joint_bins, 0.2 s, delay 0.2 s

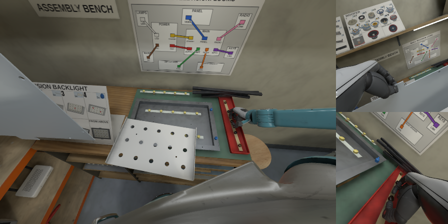R joints 7 85 -51 104 8 -27 98, 364 -491 29, 5 7 -100, 94 -34 2, 13, tips 17 27 107, 17 66 108, 6 43 70. L joints 101 68 -45 90 109 -92 19, 433 337 568, -1 -42 -91, -93 34 -15, 0, tips 14 -42 124, 20 -52 125, 4 -53 125. Torso joints 390. Base. Head -20 52. Camera 113 -25 619, 58 -21 -79, -34 -94 0

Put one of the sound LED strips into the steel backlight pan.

133 145 134 146 152 121 116 29 128 128 128 128 127 128 128 129 129 128 128 128 128 128 128 128 0 128 128 128 128 128 128 128 128 128 128 128 128 128 128 128
